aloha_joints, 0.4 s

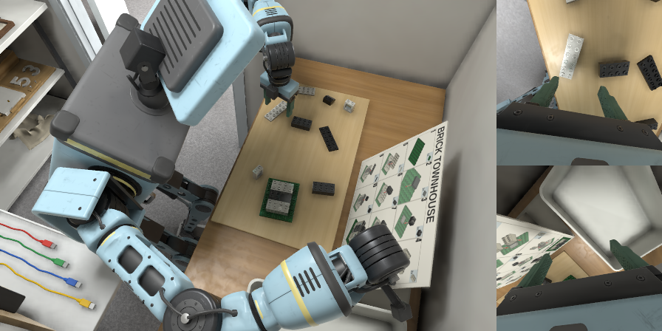R joints 132 34 -83 69 93 -106 67, 620 -268 213, -1 -1 -100, -52 -85 1, 110. L joints 132 71 -99 137 -88 88 -50, 367 288 84, 1 0 -100, 90 -44 1, 75. Torso joints 331. Base. Camera 490 -487 986, -16 51 -85, 97 23 -4
[2.304, 1.235, -1.728, 2.389, -1.534, 1.529, -0.876, 0.68, 2.311, 0.596, -1.442, 1.201, 1.624, -1.848, 1.173, 1.00, 0.331, 0.000, 0.000, 0.000]

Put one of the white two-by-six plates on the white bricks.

[2.271, 1.385, -1.732, 2.396, -1.575, 1.533, -1.111, 0.68, 2.311, 0.596, -1.442, 1.200, 1.624, -1.848, 1.172, 1.00, 0.331, 0.000, 0.000, 0.000]
